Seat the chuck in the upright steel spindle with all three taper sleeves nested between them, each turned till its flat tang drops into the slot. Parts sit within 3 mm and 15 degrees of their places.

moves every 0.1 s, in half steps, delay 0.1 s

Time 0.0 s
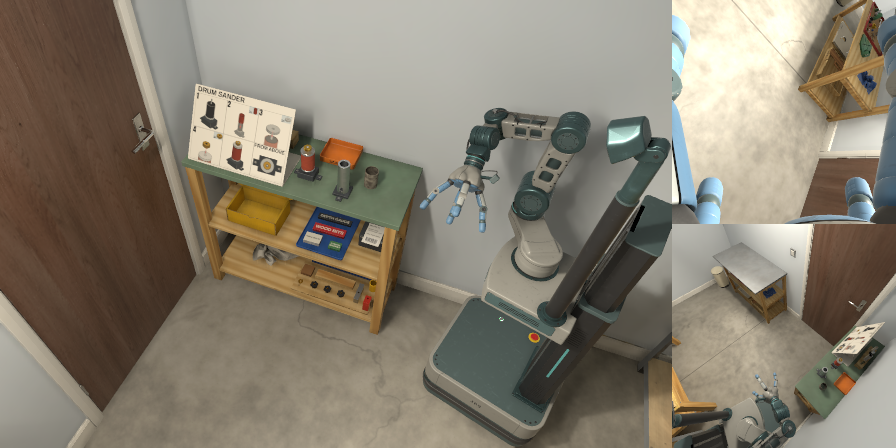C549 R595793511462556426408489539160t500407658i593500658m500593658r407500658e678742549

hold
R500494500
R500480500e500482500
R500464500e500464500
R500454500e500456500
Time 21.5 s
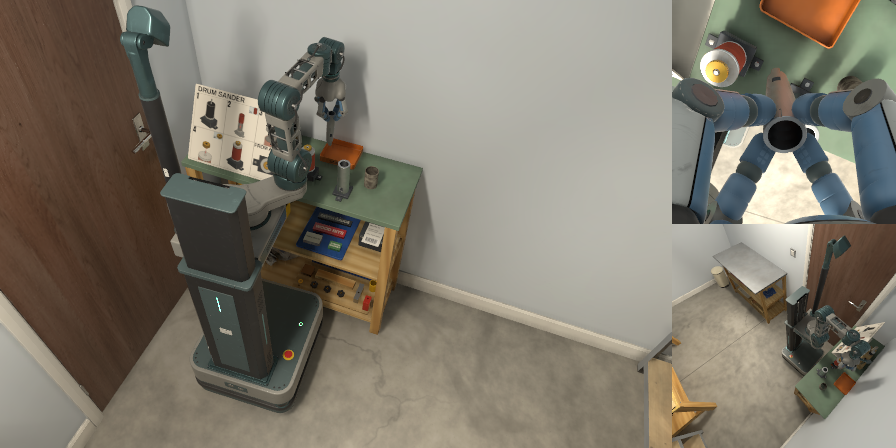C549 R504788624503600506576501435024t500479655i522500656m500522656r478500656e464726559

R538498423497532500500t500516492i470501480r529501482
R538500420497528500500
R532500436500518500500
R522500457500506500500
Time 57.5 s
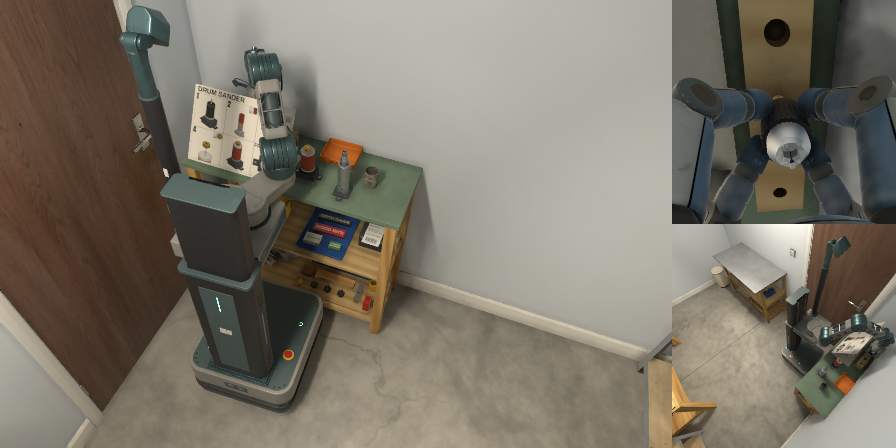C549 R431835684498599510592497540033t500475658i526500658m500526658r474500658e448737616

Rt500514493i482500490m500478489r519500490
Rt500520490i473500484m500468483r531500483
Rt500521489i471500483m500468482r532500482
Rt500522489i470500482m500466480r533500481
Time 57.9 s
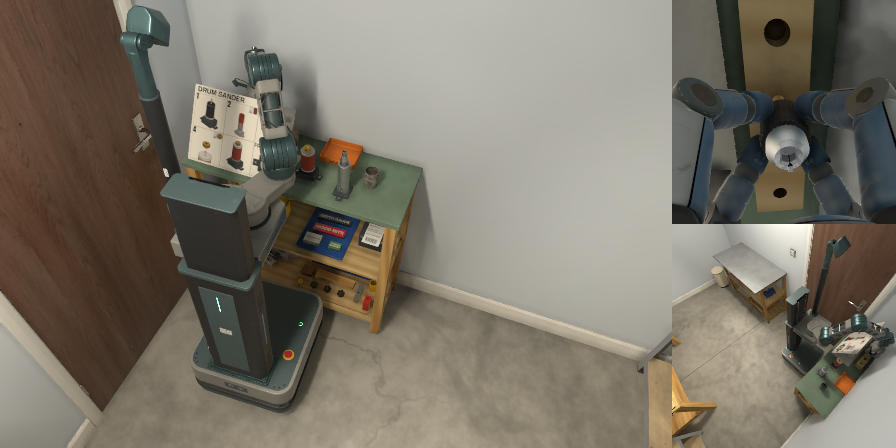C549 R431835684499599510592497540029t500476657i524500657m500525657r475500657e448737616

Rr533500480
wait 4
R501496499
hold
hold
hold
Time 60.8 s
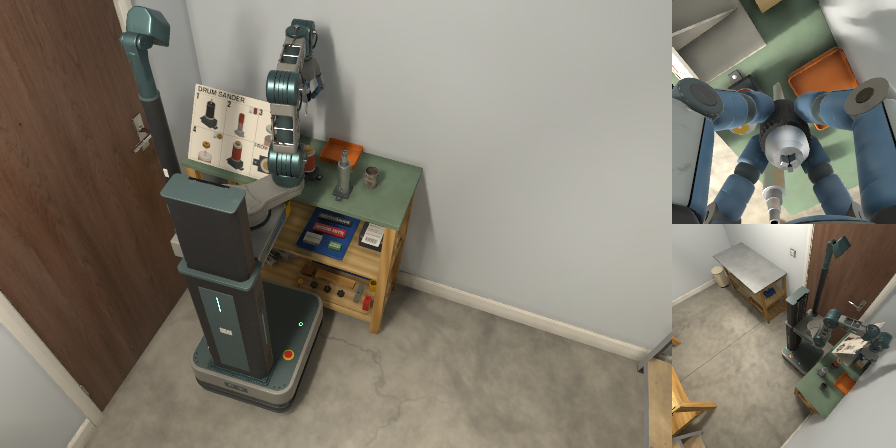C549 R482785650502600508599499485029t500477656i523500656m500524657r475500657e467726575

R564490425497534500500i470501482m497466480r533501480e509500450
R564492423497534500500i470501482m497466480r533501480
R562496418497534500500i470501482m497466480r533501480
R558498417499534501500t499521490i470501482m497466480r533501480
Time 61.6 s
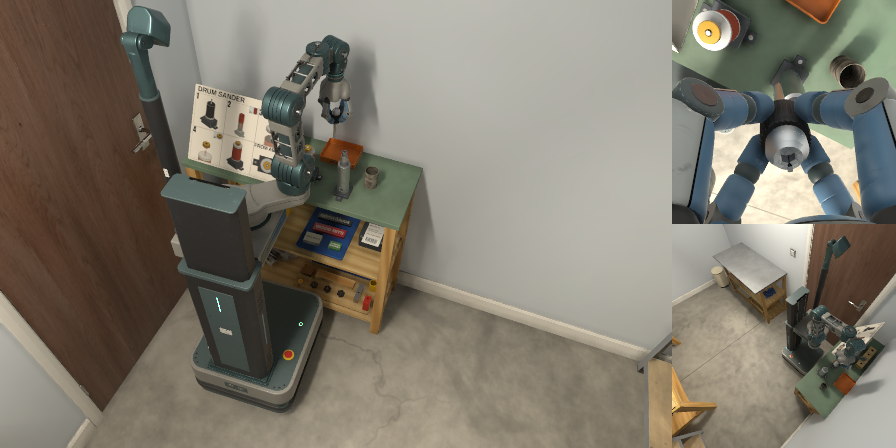C549 R508782614504600504580499440029t500477657i523500656m500524657r475500657e467726553

R539506440t499520490i471501482m497467481r533501480
R526506461t499520490i471501483m497467481r533501480
R511504483t499520490i471501483m497467481r533501480
R504502496t499520490i471501483m497467481r533501480
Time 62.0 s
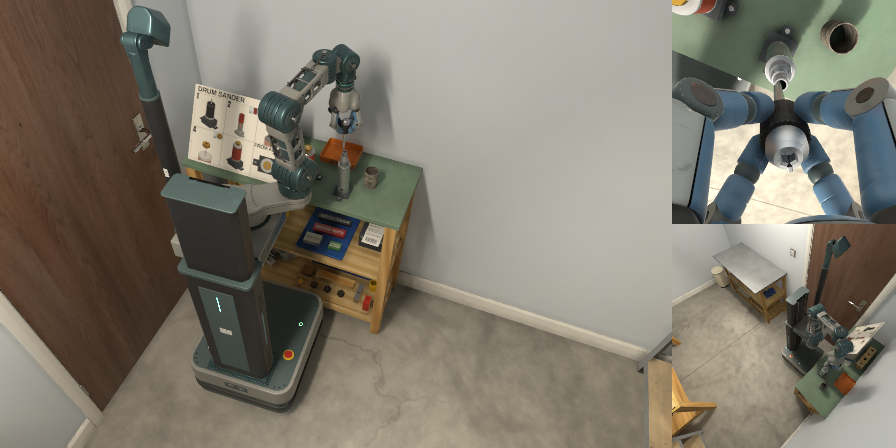C549 R515783603505600504576499435029t500477657i523500656m500524657r475500657e465727547

Rt499520490i471501483m497467481r533501480
Rt499520490i471501483m497467481r533501480
R500500500500502500500t499520490i471501483m497467481r533501480
Rt499520490i471501483m497467481r533501480
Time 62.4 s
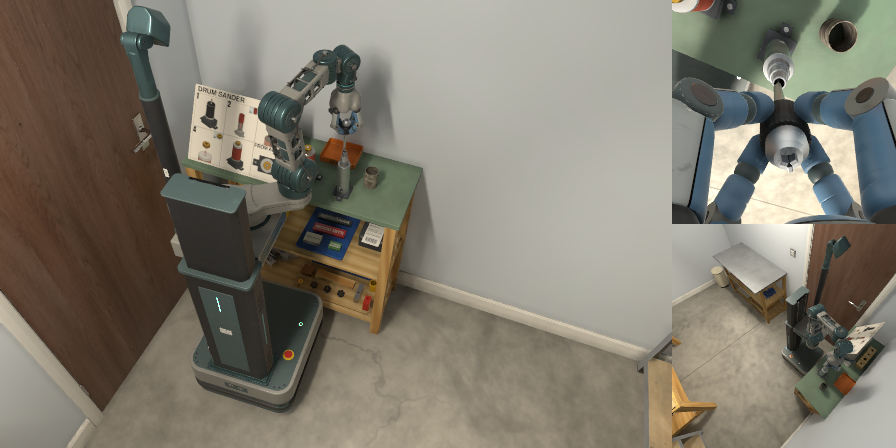C549 R515783603505600503576499435029t500477657i523500656m500524657r475500657e465727547

R501502499i471501483m497467481r533501480
R501508499500500497500i471501483m497467481r533501480
R501514499t499520490i471501483m496467480r533501479
R500516500t499520490i471501483m496467480r533501479
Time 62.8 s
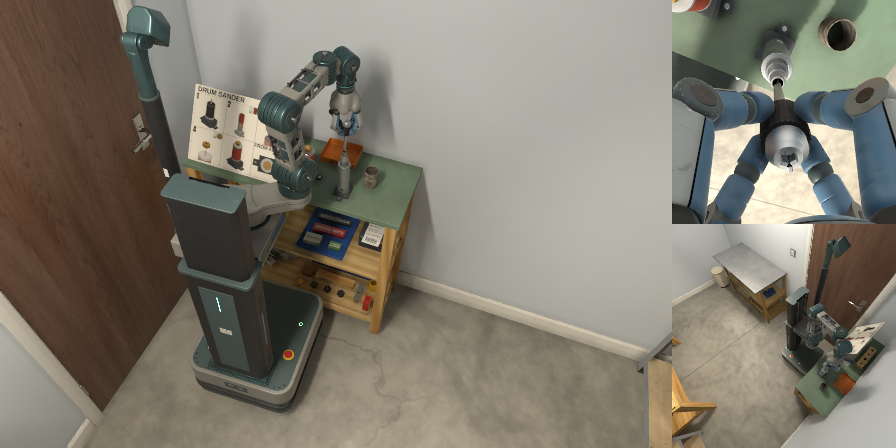C549 R516784602506600503575498434029t500477657i523500656m500524657r475500657e465727547

R501518499500496500500t499520490i471501483m496467480r533501479
R499522499500490500500t499520490i471501483m496467480r534501479
R499528499500482500500t499520490i471501483m496467480r534501479
R499530499500472500500t499520490i471501483m496467480r534501479
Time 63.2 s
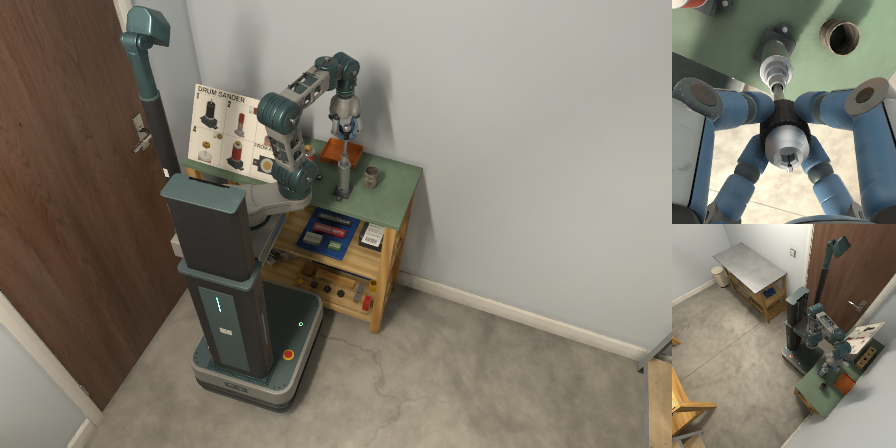C549 R516789602506600503578497438029t500477657i523500656m500524657r475500657e465727546

R500530500500464500500t499520490i471501483m496467480r534501479e507498487
R500530500503462500500t499520490i471501483m496467480r534501479
R499530499501468501500t499520490i472501483m496467480r534501479
R499526499500478500500t499520490i472501483m496467480r534501478
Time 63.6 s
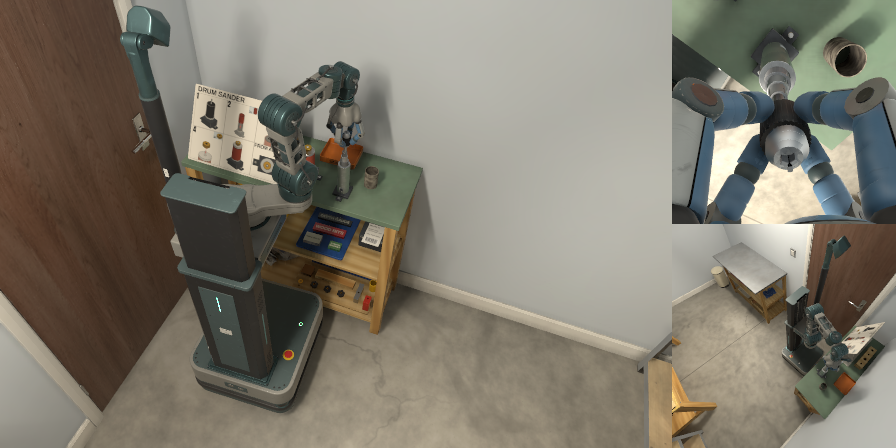C549 R516797602505600505592497460029t500477657i523500656m500524657r475500657e466727544

R499524501500488500500t499519490i472501483m496467480r534501478
R500520500t499520490i472501483m496467480r534501478
R501514499t499520490i471501483m496467480r534501478
Rt499520490i471501483m496466480r535501478
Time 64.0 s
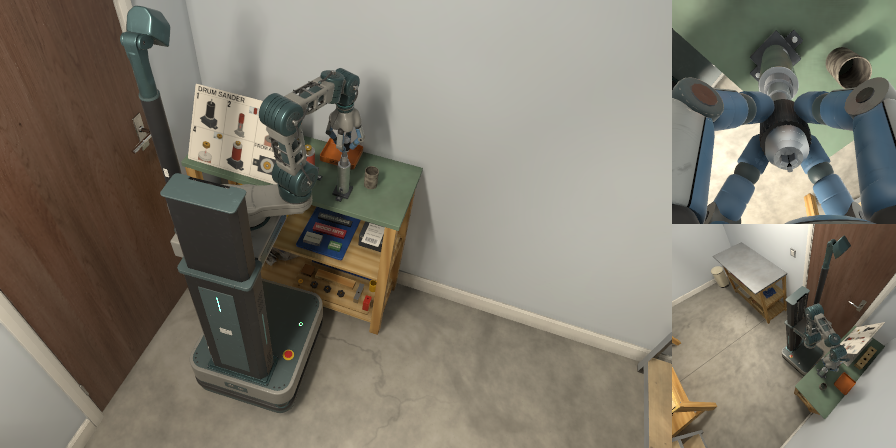C549 R516802602504600505594497467029t500477657i523500656m500524657r476500657e467727544

Rt499520490i471501483m496466480r534501479
R500504500t499520490i471501483m496466480r534501479
Rt499520490i471501483m496467480r533501479
R500506500t500510496i485501493m498482492r518501492
Rt500499500i501500500m500500501r501500500
Rt500498500i502500500m500502500r498500500
Rt500496500i504500500m500504500r496500500
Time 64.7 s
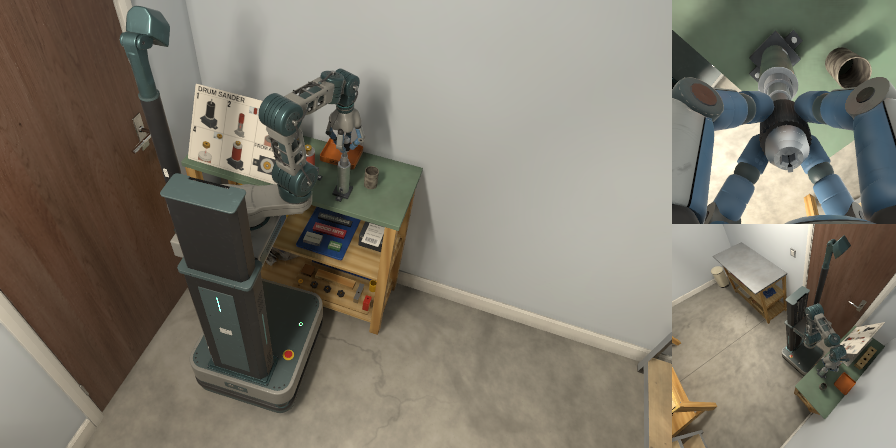C549 R516802602505600506594497467031t500476657i525500657m500525657r475500657e467727544

Rt500490500i510500500m500510499r489500500
Rt500486500i513500500m500513499r486500500
Rt500490500i510500500m500509500r491500500
Rt500496500
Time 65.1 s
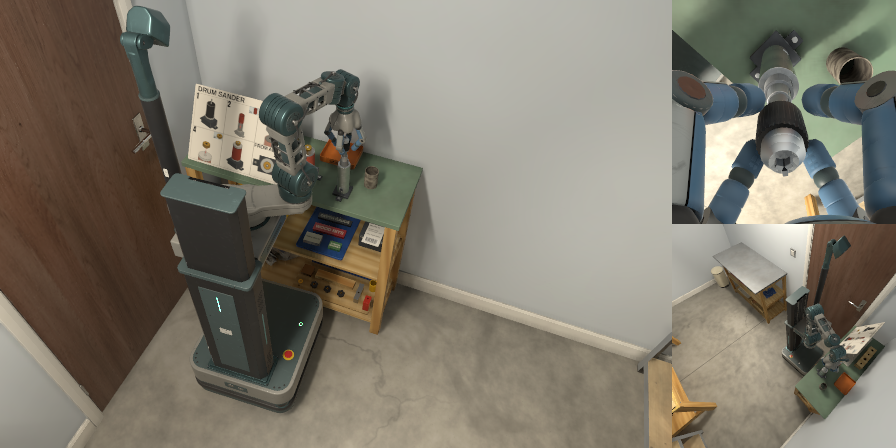C549 R516802602504600505594498467050t500466657i534500657m500534657r465500657e467727544

hold
hold
hold
Re486502509
Re476504519
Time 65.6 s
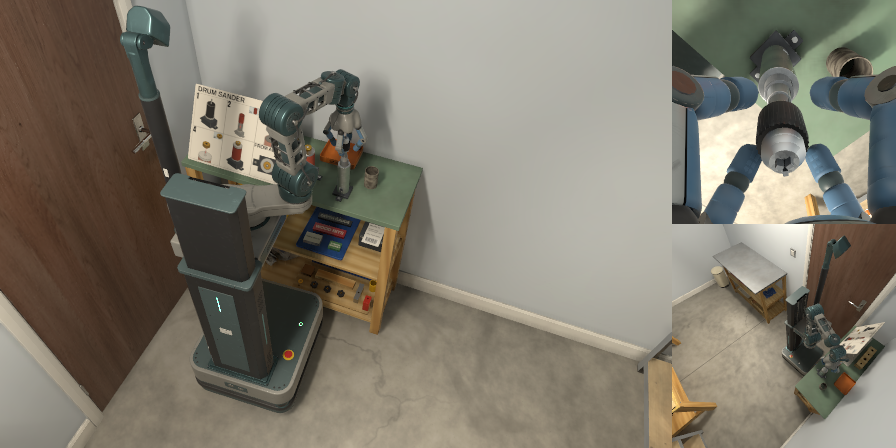C549 R516802602504600505594498467058t500461657i539500657m500538657r462500657e467727544

Re472504523
Re473504524
Re472502526
Re474502527
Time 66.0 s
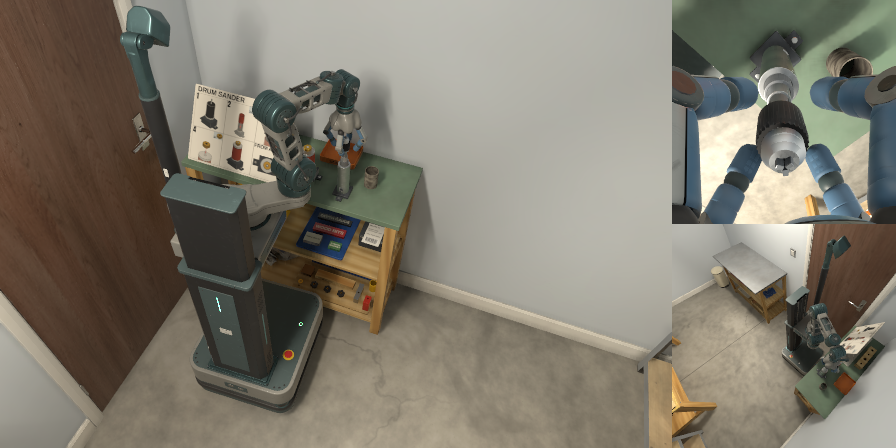C549 R516802602504600506594498467058t500462657i539500657m500538657r462500657e461727549

Re472502529
R499494501e475502526
R499478501e485502513
R500458500
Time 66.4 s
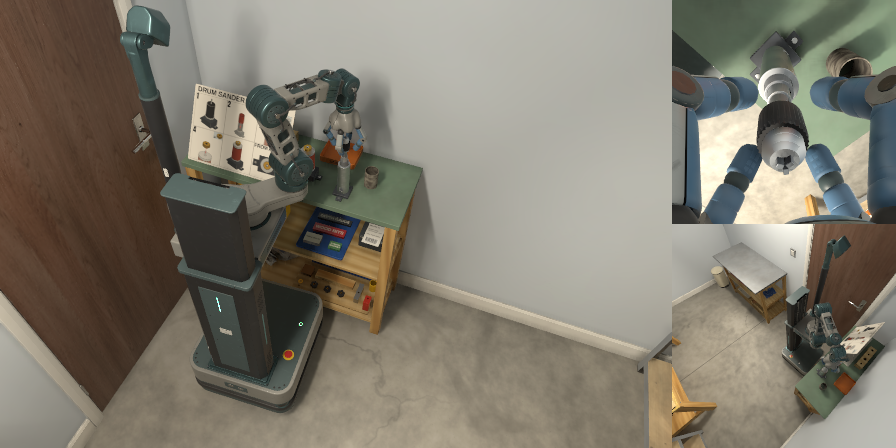C549 R515801603504600505594498467058t500462657i539500657m500538657r462500657e456728555

R501434499501500499500
R496420493504500496500
R483428478514500488500
R470446459522500483500
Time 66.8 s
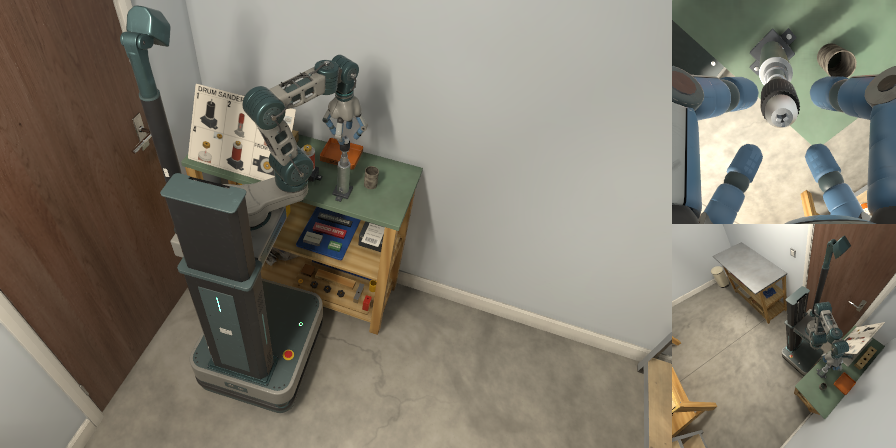C549 R515787602507599508594496467058t500462657i539500657m500538657r462500657e454729554

R460470447527500478500
R453490446529500478500
R451500447528500480500
R455502446525500483500
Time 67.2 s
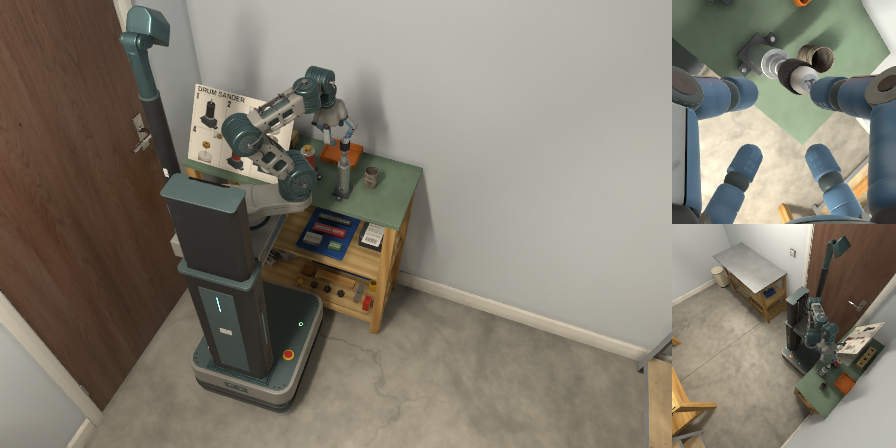C549 R506781592524593527593486465058t500462657i539500657m500538657r461500657e439738536

R463504455518500487500e450550434
R474502469511498491500e464530465
R488502486
R497502497501500501500
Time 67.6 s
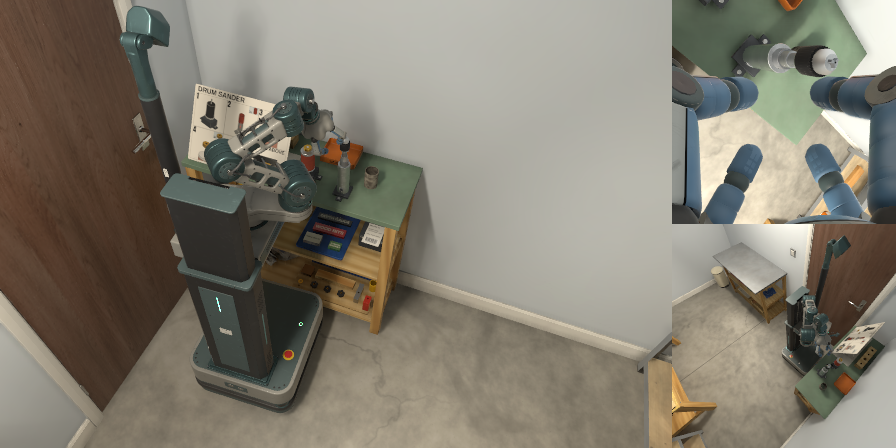C549 R500781583533586538591481464058t500462657i539500657m500538657r461500657e427750522

hold
hold
hold
hold
hold
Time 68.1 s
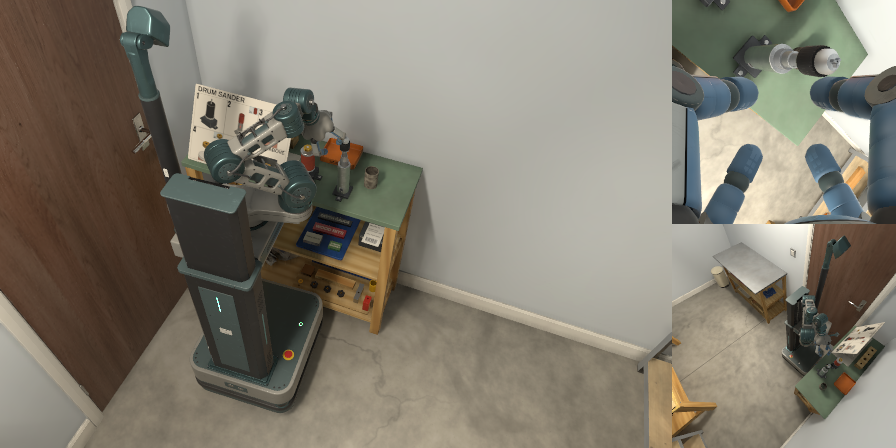C549 R499781583532587538591482463058t500462657i539500657m500538657r461500657e427750521

R500502500
hold
hold
hold
hold
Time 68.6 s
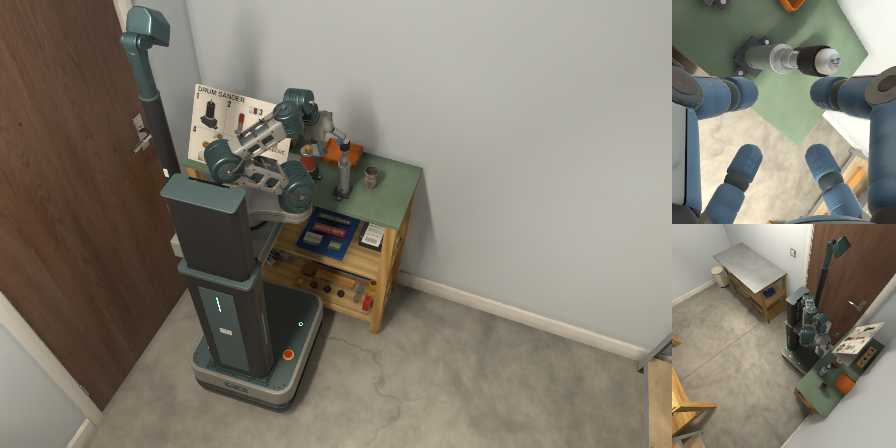C549 R499781583532587538591482463058t500462657i539500657m500538657r461500657e427750521

hold
hold
hold
hold
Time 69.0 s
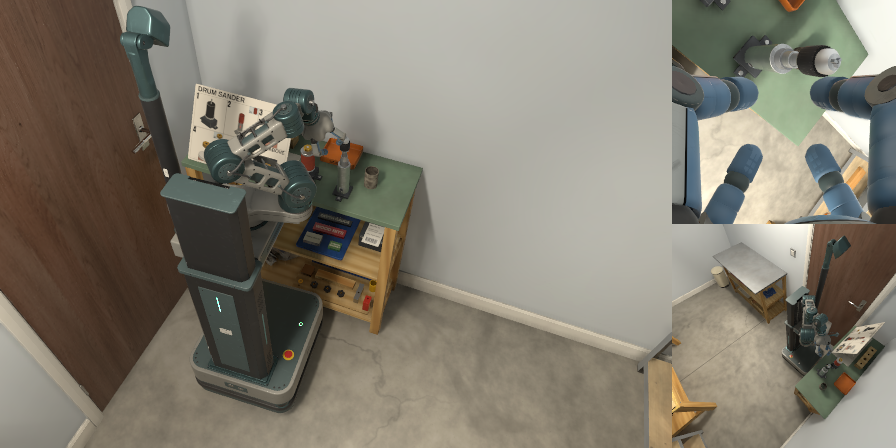C549 R499781583532587538591482463058t500462657i539500657m500538657r461500657e427750521

hold
hold
hold
hold
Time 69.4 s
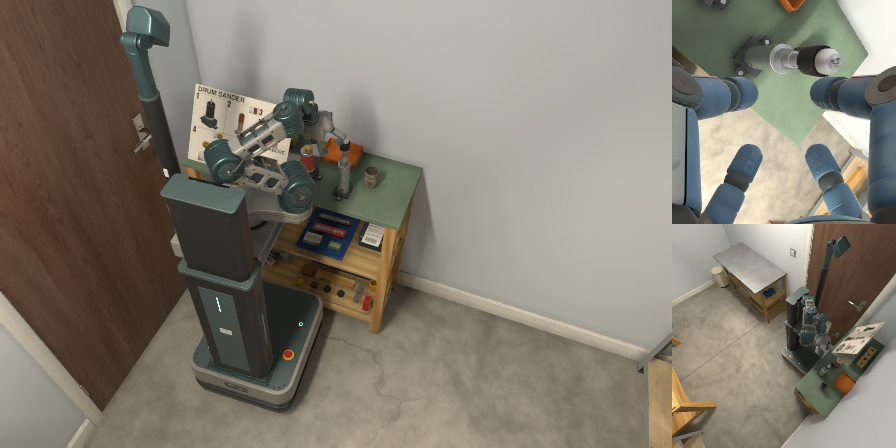C549 R499781583532587538591482463058t500462657i539500657m500538657r461500657e427750521

done
